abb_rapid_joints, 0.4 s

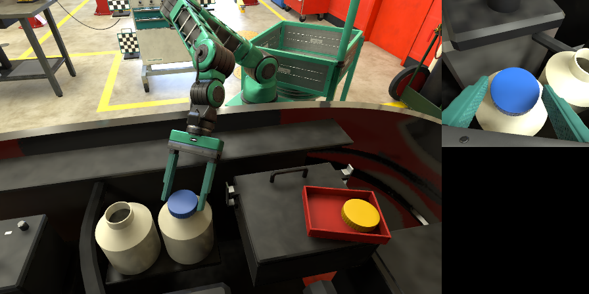R joints 29 49 79 100 49 -3 155, 1008 104 949, 69 20 -70, 27 -96 -1, 85. Camera 1272 414 1469, -61 -44 -66, -57 82 -2
MoveAbsJ [29.4,49.0,79.1,100.5,49.1,-3.5,154.6], vmax, fine, tool0;
g_MoveTo 85.4;

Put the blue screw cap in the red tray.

MoveAbsJ [17.5,47.8,74.2,96.3,65.0,-6.5,173.7], vmax, fine, tool0;
